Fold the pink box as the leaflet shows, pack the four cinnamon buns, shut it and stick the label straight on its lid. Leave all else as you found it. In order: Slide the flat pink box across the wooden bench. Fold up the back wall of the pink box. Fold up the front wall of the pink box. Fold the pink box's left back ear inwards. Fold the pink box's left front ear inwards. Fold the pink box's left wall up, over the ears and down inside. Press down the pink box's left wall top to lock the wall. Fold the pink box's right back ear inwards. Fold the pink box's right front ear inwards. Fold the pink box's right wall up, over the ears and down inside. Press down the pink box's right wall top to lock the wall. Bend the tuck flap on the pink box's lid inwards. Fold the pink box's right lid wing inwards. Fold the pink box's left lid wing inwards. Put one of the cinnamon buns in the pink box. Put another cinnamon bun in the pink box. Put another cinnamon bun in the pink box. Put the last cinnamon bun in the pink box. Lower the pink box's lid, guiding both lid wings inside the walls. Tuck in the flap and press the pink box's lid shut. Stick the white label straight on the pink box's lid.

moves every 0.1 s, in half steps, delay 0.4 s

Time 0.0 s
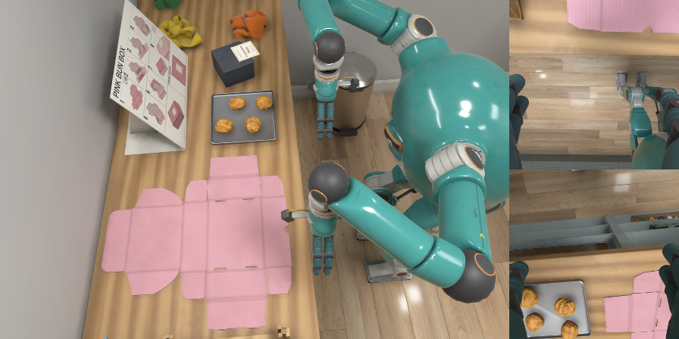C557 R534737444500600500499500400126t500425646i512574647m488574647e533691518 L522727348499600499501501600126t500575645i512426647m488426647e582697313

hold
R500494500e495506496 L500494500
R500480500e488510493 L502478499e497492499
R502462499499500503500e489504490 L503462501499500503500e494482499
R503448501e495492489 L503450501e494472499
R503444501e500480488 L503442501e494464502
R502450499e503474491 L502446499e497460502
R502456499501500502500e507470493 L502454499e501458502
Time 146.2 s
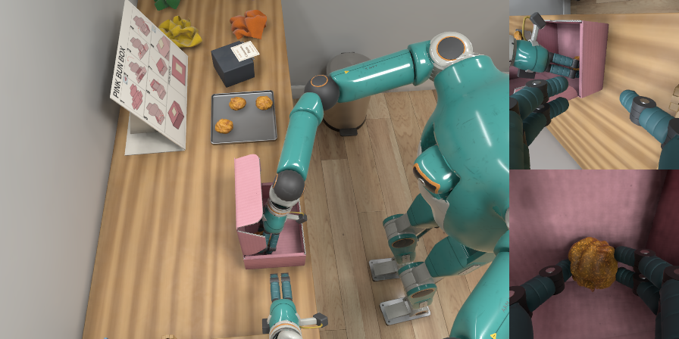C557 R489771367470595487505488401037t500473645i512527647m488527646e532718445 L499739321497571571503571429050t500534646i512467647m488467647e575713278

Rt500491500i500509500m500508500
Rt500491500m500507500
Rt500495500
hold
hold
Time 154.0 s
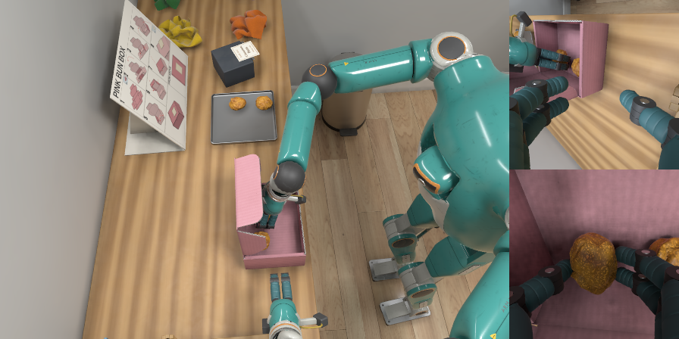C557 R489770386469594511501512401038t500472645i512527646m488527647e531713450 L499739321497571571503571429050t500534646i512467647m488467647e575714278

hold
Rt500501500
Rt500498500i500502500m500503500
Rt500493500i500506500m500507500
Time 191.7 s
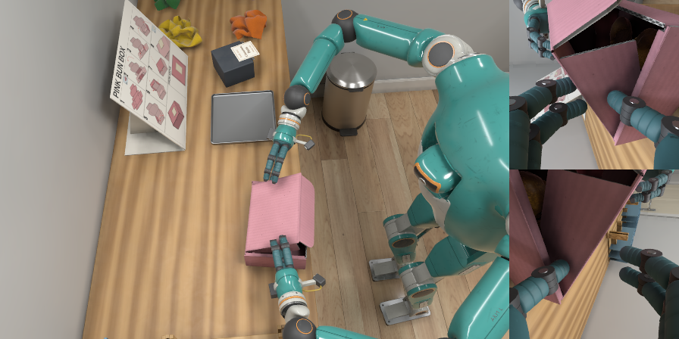C557 R497750401467536413496407463049t500467645i512533646m488533647e557722514 L500751353485531594503595470024t500522643i512476646m488486644e581741284

L500496500500504507500t500507501i500492500m500491501
Rt500482501 L497496499500504507500t500505501i500492500m500493501
L497496499t500506500i500492499m500493500
L499496498500502504500t500505500i500494500m500494500
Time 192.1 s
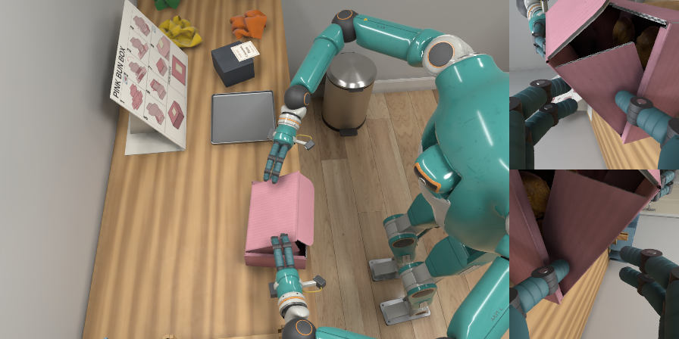C557 R497750401467536413496407463049t500467645i512533646m488533647e557722514 L500749352486529595498595470039t500529644i512471646m488476645e581741284

L499500498500502504500t500506500i500493500m500494500
L498506501499502503500
L498514501t500502500m500496500e499500498
L498522501e502502499
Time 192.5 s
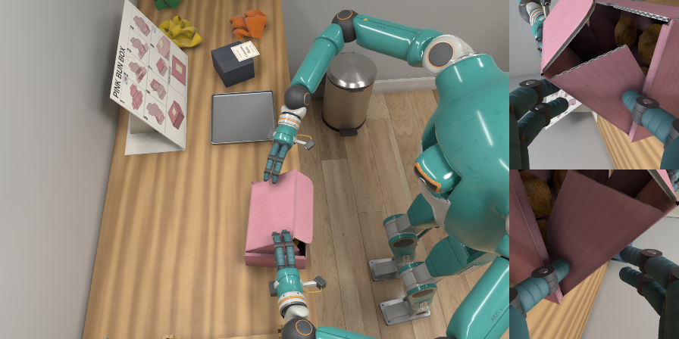C557 R497750401467536413496407463049t500467645i512533646m488533647e557722514 L500747352487529595492595470058t500538645i512461646m488466646e581741284

L497528499500500500500i500501500
R498522501 L498528501i500504500
L499528503i500506500
Lt500511501i500507500
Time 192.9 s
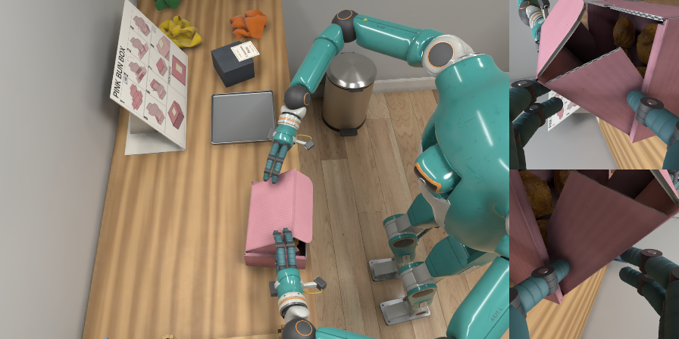C557 R497750401467536413496407463049t500467645i512533646m488533647e557722514 L500748352488529595489595470067t500541645i512455646m488461646e581741284

Rt500483501 Lt500514502i500508500
Lt500517502i500508500
Lt500519502i500508500
Lt500521502i500508500
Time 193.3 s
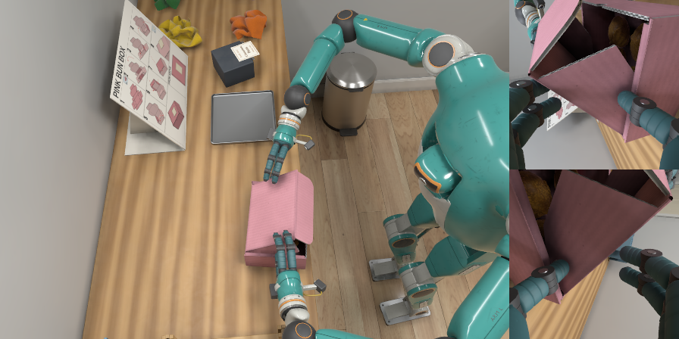C557 R497750401467536413496407463049t500467645i512533646m488533647e557722514 L500750352487528595488595470058t500531644i512453646m488460646e581742284

R496522500 Lt500523502i500508500
R491522501501498497500 Lt500524501
R484522501501494497500 Lt500526501i500507500
R472522501502490499500 L498524504501502497500t500527500
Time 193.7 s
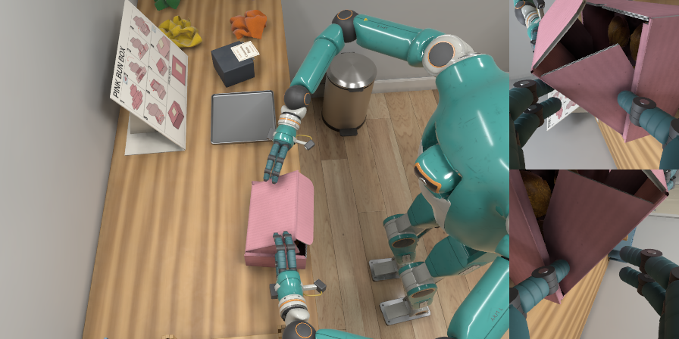C557 R497750401467536413497407463049t500467645i512533646m488533647e557722514 L500750352487528595488595470057t500532644i512457646m488460646e581742284

R465520501500488500500e490536478 L498524504t500527500
R465520501500488500500 Lt500529499
R471518500500490500500 Lt500530499
R481508500500494500500 Lt500531498i500503499
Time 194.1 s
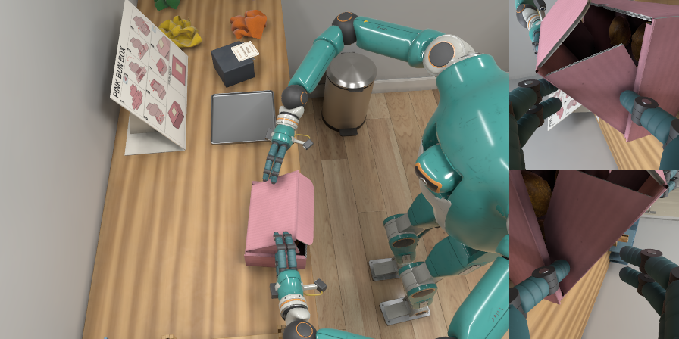C557 R496750400470537412497407463048t500467645i512533646m488533647e557724513 L501749352487528595488595470057t500534645i512460647m488460646e581742284

R490494507t500482501 Lt500532498i500502499
R495478525t500483501
R502468537500502500500t500492500i500496500m500496500 Lt500533498i500501500
R511466536504514495500t500510498i500495499m500495499 Lt500533497i500501500
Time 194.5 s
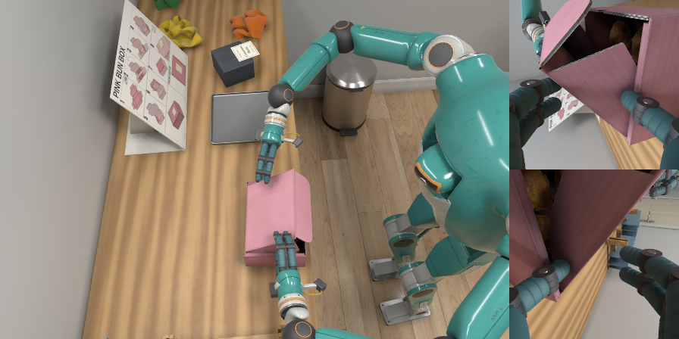C557 R491750401477537410499407462049t500467645i512533646m488533647e555728509 L500749352487528595488595471058t500536645i512462647m488460646e581742285

R515468524507524488500t500517498i500495499m500495499e514416536 Lt500534497i500499500
R514478507508528487500t500514498m500496499e505400523
R512488500508528487500t500502501i500501501m500500501e498412508 Lt500533496
R511492495507526486500t500502500i500499500m500498500e497442502 Lt500533496i500499500
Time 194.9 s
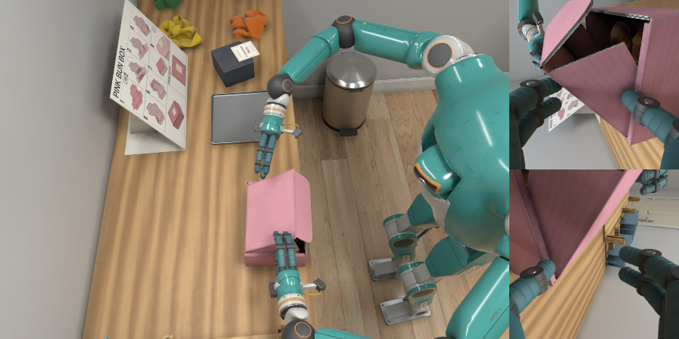C557 R492744406475538411498408462061t500453646i512531646m488531647e556726512 L500749352488527595488595471058t500536645i512462646m488460646e581742284

R513496494507526486500t500514497i500489498m500490498e496480498 Lt500533496i500499500
R513488491509534485500t500501500i500500501m500501500e492506491 Lt500534497i500499500
R515486490513544480500t500499501m500504501e479514478
R517484489514552477500i500506501 Li500499500
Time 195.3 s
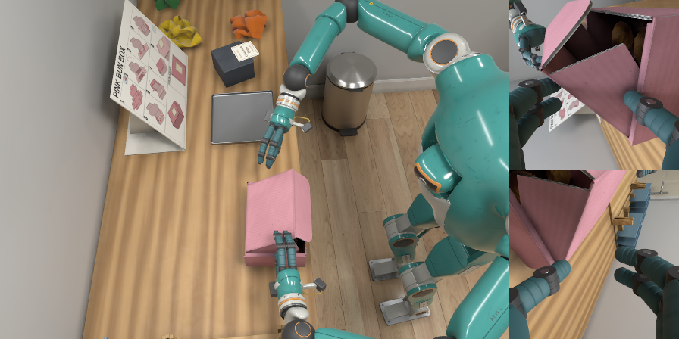C557 R495740408462546420482411458044t500467645i512528646m488528646e558707517 L500749352488527595488595471060t500538645i512461646m488460646e581742285

R518480488514556474500t500498501
R520480487516560473500
R522480486518560472500
R522482486519560471500e433462393 Li500500501
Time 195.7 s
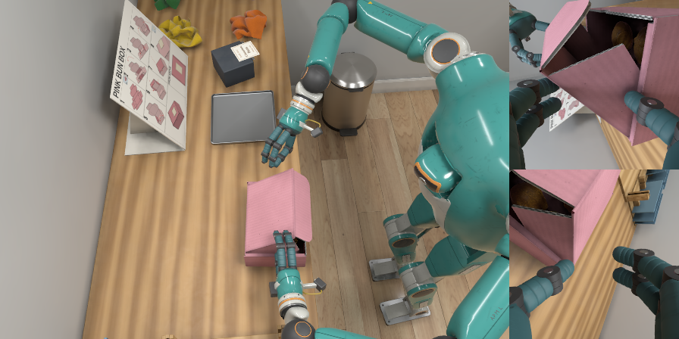C557 R499738407449557436459418459039t500471645i512527647m488527646e556706515 L500749352488527595488595471062t500539644i512460646m488460646e581742285

R520482483518558472500e444446388
R518486472517552475500e454454389 Lt500534497
R514492455514540481500e465468391
R509504437508528487500e478466395 Li500501500
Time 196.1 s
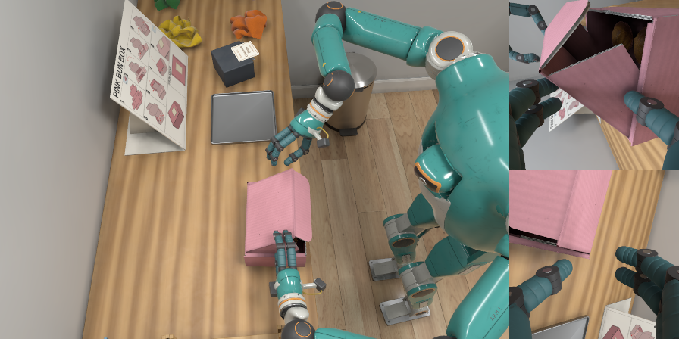C557 R505733404441574468430433475042t500470646i512529646m488529647e543704500 L500749352488527595488595471062t500538644i512459646m488460646e581742285

R503510417505514492500e488460401
R499516410502506496500e492476407 Lt500534497m500501500
R497516426 Lt500503501i500512498m500512499
R496512450 Lt500484498i500522496m500522496
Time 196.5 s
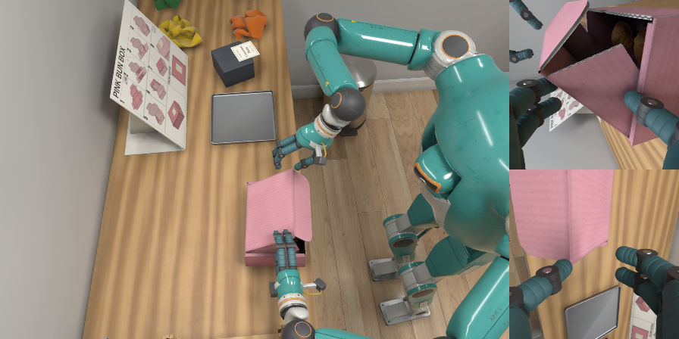C557 R509731397447585496415447495042t500470646i512529646m488529647e533695476 L500749352488527596488595471063t500539644i512458647m488460646e581742284

R496504476 Lt500478495i500527494m500525494
Lt500492499i500515497m500512498
Lt500508503i500496502m500491503
Lt500523504i500481503m500478504
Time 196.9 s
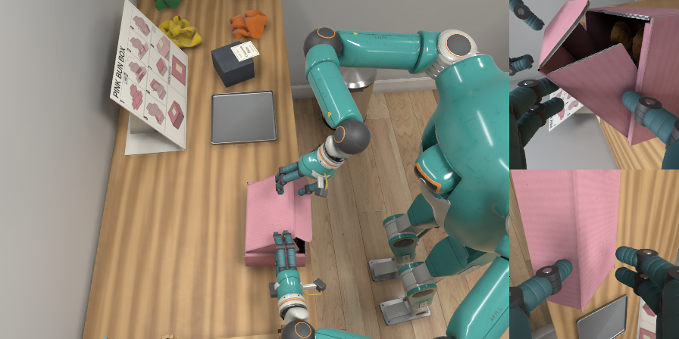C557 R510733382449586500414449499042t500470646i512529646m488529647e531690456 L500749352488527595488595471059t500537644i512460647m488462646e581742285

Lt500523503i500477503m500479503
Lt500522502i500481501
R498508501 Lt500523501i500488499
Lt500524501i500494499m500498500
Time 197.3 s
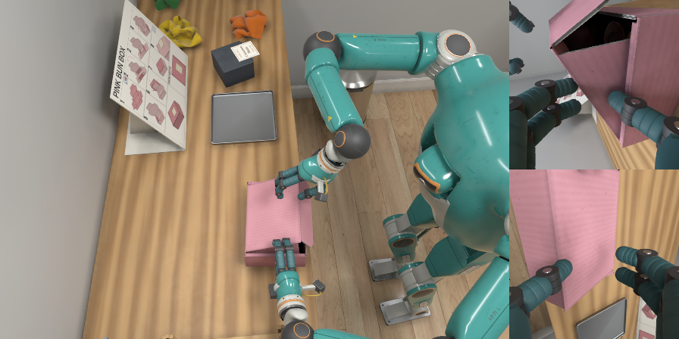C557 R509733379449586500414449499042t500470646i512529646m488529647e531690453 L500752352488528595489595470032t500525643i512474645m488476645e581743285

Lt500526501i500498499
Lt500528501i500502500
Lt500529500i500504500
Lt500530499i500506500
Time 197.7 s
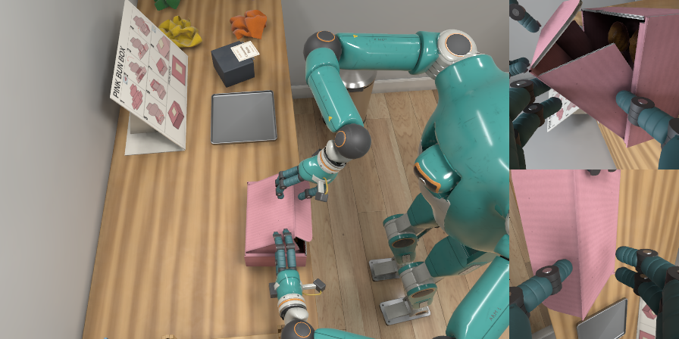C557 R510733379449586500414449499042t500470646i512529646m488529647e531690454 L500750353488527595488595471057t500530644i512452647m488460647e581743285

R502510496500502500500 Lt500532499i500507500
R508522490500504500500 Lt500533498i500507500
R507536486498506501500 Lt500533498i500507500
R501544487499506503500 Lt500534498i500507500
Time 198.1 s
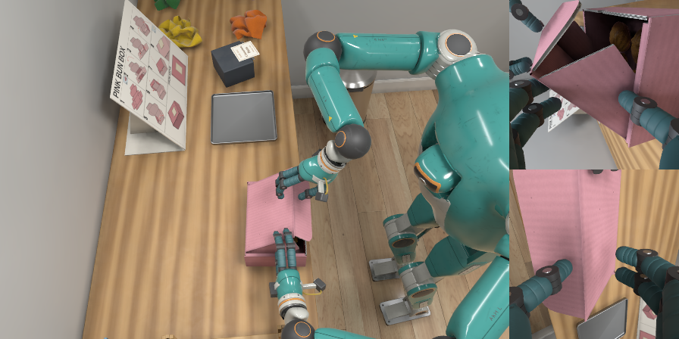C557 R510733379449586500414449499042t500470646i512529646m488529647e531690454 L500750353488527595488595471060t500533644i512452646m488460647e581742285

R490546492500504500500 Lt500535497i500507500
R479546497500502493500 Lt500536497i500502500
R477538498 Lt500536497i500499500
R481528500500500496500 Lt500536496
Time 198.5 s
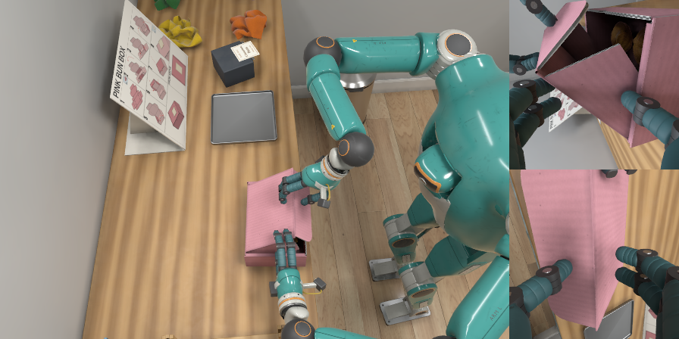C557 R512739378449586501414449502042t500470646i512529646m488529647e531693452 L501749353488527596488595472060t500535644i512458646m488460647e581742285

R487516499 Lt500537496
R493508500501500497500 Lt500537496
R494504499t500501500 Lt500537496
R494504499 Lt500537496
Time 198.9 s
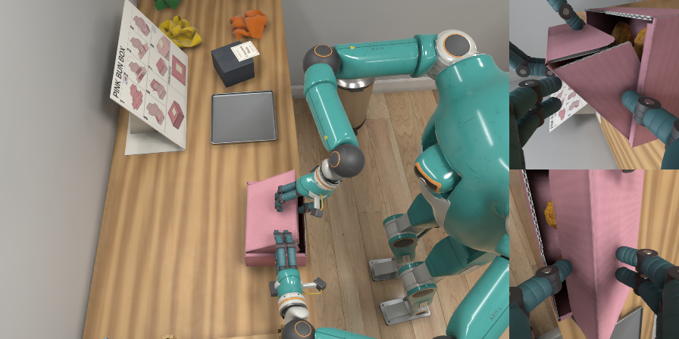C557 R509746377451587502413451503042t500470645i512529646m488529647e530698451 L501749353488527596488595472059t500536645i512461646m488460647e581742285

hold
R494508499501500502500 Lt500538495
R494512499499500503500
R497514499499500503500t500502500e500500500
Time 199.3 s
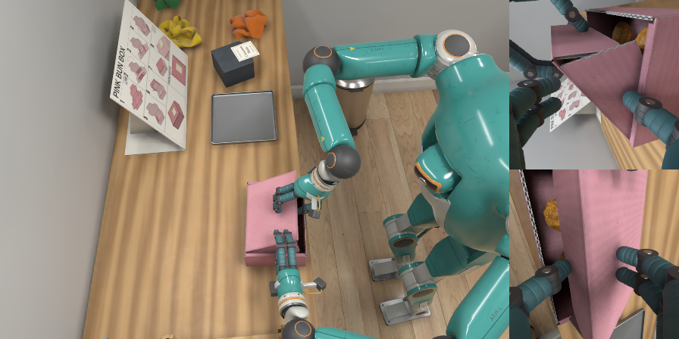C557 R508748377453588501412453503043t500469646i512529646m488529647e530699451 L501749353488527596488595472060t500537644i512460646m488460647e581742285

R497516499499500503500 Lt500538495
R497514499499502503500i500500501
R497516499501502502500
R497516499502500503500
R499516498i500498500
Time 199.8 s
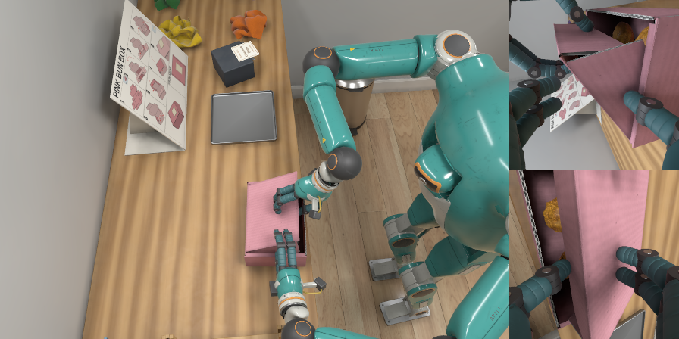C557 R508750377451587501413451503043t500469646i512529646m488529647e530699451 L501749353488527596488595472061t500538644i512460646m488460647e581742285

R499516498501500502500m500499500
R499516498t500503499 Lt500538495
R499514498
R499510498499500498500
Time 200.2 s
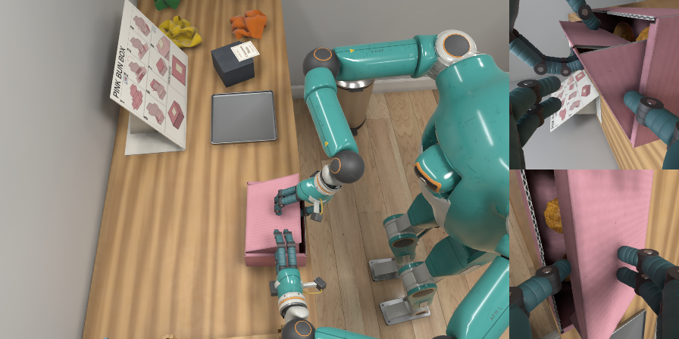C557 R509752377449586502414449503044t500469646i512530647m488530647e530700450 L501748353488527596488595472061t500538644i512460646m488460647e581742285

R496508498
Ri500497499m500498500
hold
Rt500503499
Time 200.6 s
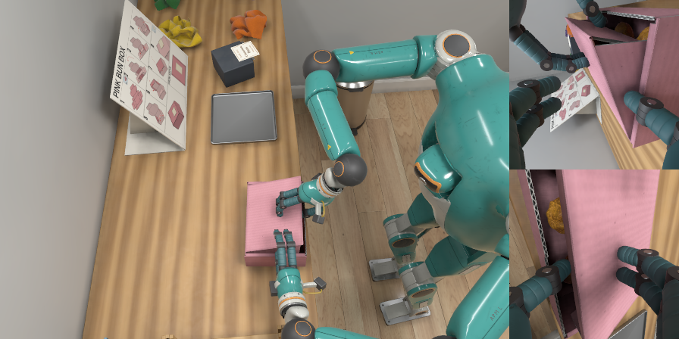C557 R509754377447585502415447503043t500469646i512530647m488530646e530702450 L501748353488527596488595472061t500538644i512460646m488460647e581742285

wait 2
R496504498500500493500t500504500 Lt500539495
R496502498500500488500i500497500
R499500498500500481500 L497524495
R499500498499500477500t500502499i500498499m500499500 L497516495
R501502497499500479500i500498499m500499500 L496506493t500537495
